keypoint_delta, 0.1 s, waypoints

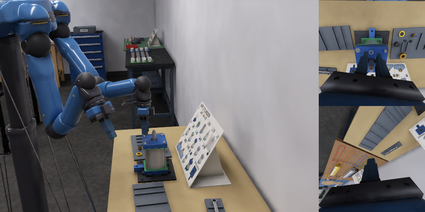R -194 510 1178, 41 86 -30, 59 0 81, 0. L -87 623 1484, 0 100 0, 9 0 100, 23. Base. Camera 843, -1 32 95, 100 3 0

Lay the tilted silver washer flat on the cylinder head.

R500500500497500496503500504 L502519499501500499501500499 B500500500
